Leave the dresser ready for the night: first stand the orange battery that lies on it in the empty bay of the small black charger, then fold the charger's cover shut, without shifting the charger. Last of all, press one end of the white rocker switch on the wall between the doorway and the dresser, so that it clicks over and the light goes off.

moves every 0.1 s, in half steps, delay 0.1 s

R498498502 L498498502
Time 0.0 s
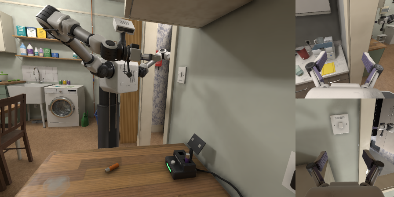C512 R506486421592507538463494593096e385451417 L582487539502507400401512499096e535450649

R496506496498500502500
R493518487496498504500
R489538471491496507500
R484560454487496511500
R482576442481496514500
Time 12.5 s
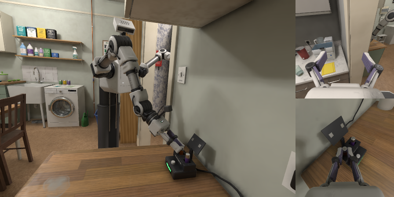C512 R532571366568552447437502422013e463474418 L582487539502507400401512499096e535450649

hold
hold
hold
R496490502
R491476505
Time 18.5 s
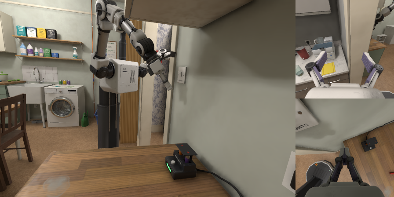C512 R525517411558581492491496400000e439426445 L582487539502507400401512499096e535450649

R513432574505462488500
R510438565505466486500
R505446555507472487500
R500462538507480491500
R500478520505488494500
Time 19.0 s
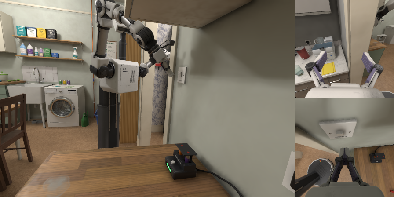C512 R528502428565576511518499402000e435420454 L582487539502507400401512499096e535450649

R499490508
hold
R496498500500498500500
hold
hold
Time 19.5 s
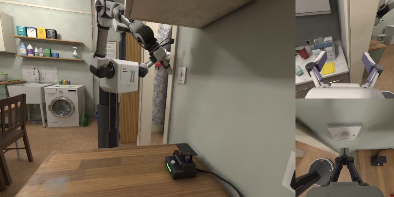C512 R528501429565575515522500402000e434419455 L582487539502507400401512499096e535450649

hold
hold
hold
R496500498
hold
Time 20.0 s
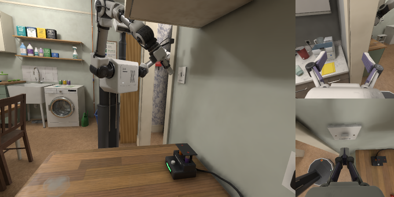C512 R528501429565575515522500403000e434419455 L582487539502507400401512499096e535450649

hold
hold
R508498501
R522500502
R534500505
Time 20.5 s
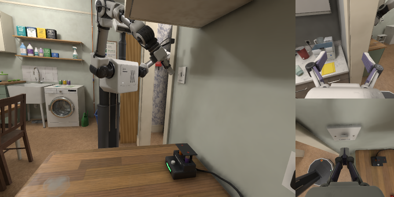C512 R530501429565575515522500403000e435419455 L582487539502507400401512499096e535450649

R536500506
R525498507
R516498504
R508498501
R506500501
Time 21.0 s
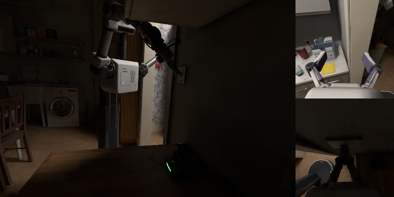C512 R537501431565575515522500403000e443421459 L582487539502507400401512499096e535450649

R506500501
hold
hold
hold
hold
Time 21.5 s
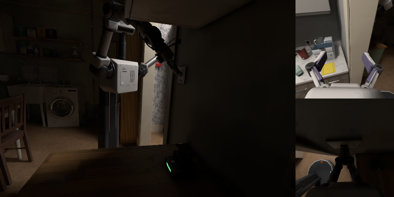C512 R537501431565575515522500403000e444421459 L581487539502507400401512499096e535450648

R492502497
R480502496500500498506
R465500492
R449496489500500500540
R427500485500500500540
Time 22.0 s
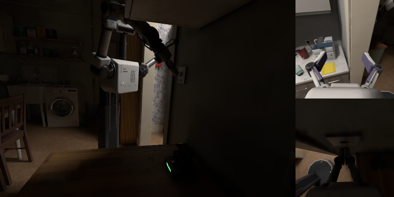C512 R534501430565574515522500403005e440420457 L583487539502507400401512499096e535450649

R413508481500500500540
R411516481500500502540
R421522482500500502540
R443520486500500502531
R463514492
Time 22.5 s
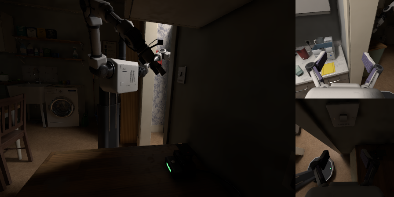C512 R514504425566574515523500403096e419421445 L582487539502507400401512499096e535450649

R480506496
hold
R498500502
hold
hold
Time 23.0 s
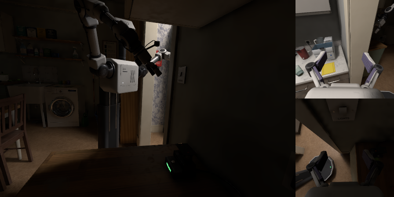C512 R511506424565574515522500403095e413423441 L582487539502507400401512499096e535450649

hold
hold
hold
hold
hold
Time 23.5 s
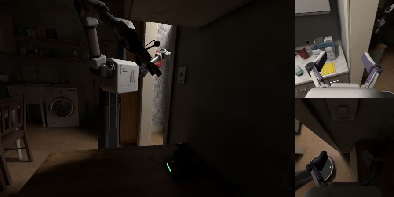C512 R510506424565574515522500403095e413423442 L582487539502507400401512499096e535450649

hold
hold
hold
hold
hold
